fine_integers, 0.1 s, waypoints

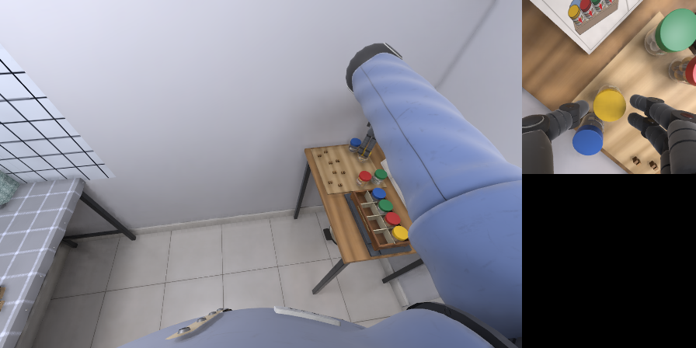R 907 -562 91, -1 -1 -100, -74 67 0, 60, tips 0 -42 176, 15 41 178, -15 41 178. Base. Camera 135 -8 893, 61 -1 -79, -2 -100 0
90730,-56194,9119,12671,-28627,45,5980,0,-4168,17646,1517,4058,17789,-1517,4068,17838,0,0,0

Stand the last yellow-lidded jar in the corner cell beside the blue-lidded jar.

90820,-56284,7433,12547,-28672,22,6189,0,-4256,17648,1517,4190,17792,-1517,4199,17841,8,74,2
